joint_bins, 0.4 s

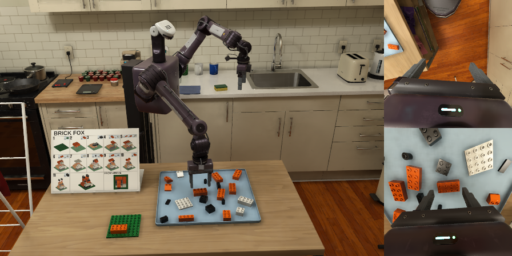R joints -38 133 -6 101 -33 24 12, 430 -463 58, 0 0 -100, -90 -43 0, 70. L joints 148 15 -131 88 -74 55 150, 499 118 354, 0 0 -100, 0 100 0, 110. Torso joints 755. Base. Camera 813 -1708 993, -29 85 -44, 95 31 -2

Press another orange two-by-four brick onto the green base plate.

124 128 130 126 129 127 128 163 128 128 128 128 128 128 128 255 128 128 128 128
